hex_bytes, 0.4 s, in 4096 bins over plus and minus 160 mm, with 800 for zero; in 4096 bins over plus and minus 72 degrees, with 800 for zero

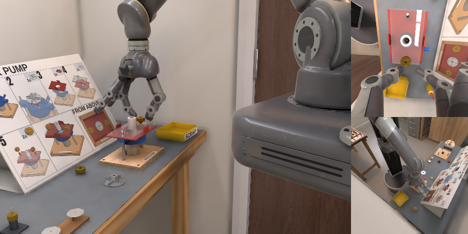R -103 262 983, 0 100 -1, -93 0 38, 28, tips 0 -26 175, 30 123 159, 0 25 178, -30 125 157. Base. Camera 1192, 0 27 96, 100 1 0

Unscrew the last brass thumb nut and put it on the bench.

8C373B800800800800CDC8007CB811800800800800800800800800800800800801
